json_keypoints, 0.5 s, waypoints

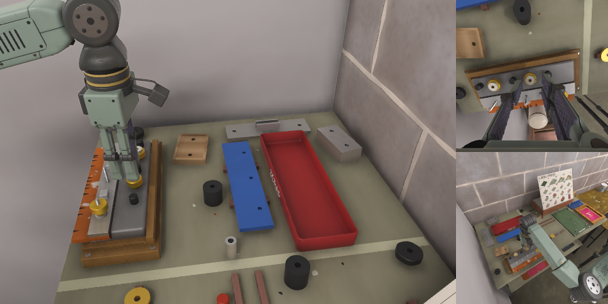R 750 -47 106, 0 0 -100, -91 -41 0, 36. Base. Camera 391 -442 484, 71 39 -59, 47 -88 -3
{"arm": {"points": [749.7, -47.2, 226.1, 775.5, -35.6, 106.2, 724.2, -58.8, 106.1]}, "base": [0.0, 0.0, 0.000]}

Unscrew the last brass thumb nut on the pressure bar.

{"arm": {"points": [716.6, -45.3, 232.3, 740.2, -61.8, 112.4, 694.0, -29.5, 112.1]}, "base": [-0.2, 0.1, 0.000]}
